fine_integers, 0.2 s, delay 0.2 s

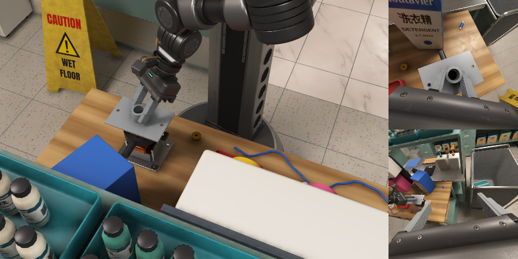R 443 -373 428, 74 34 -58, 42 -91 -1, 110. L 520 54 152, 51 -23 -83, -42 -91 -1, 33. Camera 1029 536 972, -51 -33 -79, -54 84 -1
44251,-37275,42826,-25685,-5550,-13175,11000,51955,5416,15176,28247,-6254,8707,3268

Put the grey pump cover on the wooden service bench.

44272,-37257,42814,-25701,-5520,-13180,11000,50425,-1736,18162,27975,-7071,8612,2270
